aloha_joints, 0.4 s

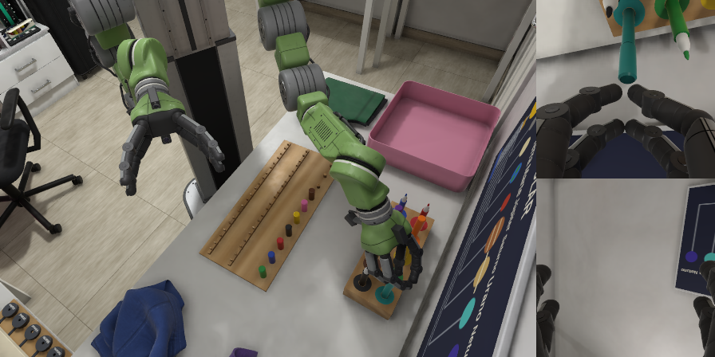R joints -9 -32 58 122 140 85 68, 535 -193 1184, 97 -11 -21, 9 99 -10, 126, tips 18 -74 147, 18 74 147, -18 74 147, -18 -74 147. L joints -11 44 11 53 139 89 89, 792 122 942, 57 14 -81, -25 97 -1, 4, tips 18 9 147, 18 -11 146, -18 -8 147, -18 7 147. Torso joints 688. Base. Camera 942 -183 1634, -57 21 -80, 43 90 -7
[-0.192, 0.772, 0.185, 0.931, 2.425, 1.561, 1.547, 0.03, 0.018, 0.009, 0.147, 0.018, -0.011, 0.146, -0.018, -0.008, 0.147, -0.018, 0.007, 0.147, -0.152, -0.553, 1.019, 2.123, 2.446, 1.476, 1.183, 1.00, 0.018, -0.074, 0.147, 0.018, 0.074, 0.147, -0.018, 0.074, 0.147, -0.018, -0.074, 0.147, 0.688, 0.000, 0.000, 0.000]

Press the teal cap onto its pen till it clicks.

[-0.192, 0.769, 0.180, 0.930, 2.429, 1.549, 1.554, 0.00, 0.018, 0.004, 0.147, 0.018, -0.005, 0.147, -0.018, -0.003, 0.145, -0.018, 0.002, 0.145, -0.152, -0.553, 1.019, 2.123, 2.446, 1.476, 1.183, 1.00, 0.018, -0.074, 0.147, 0.018, 0.074, 0.147, -0.018, 0.074, 0.147, -0.018, -0.074, 0.147, 0.688, 0.000, 0.000, 0.000]
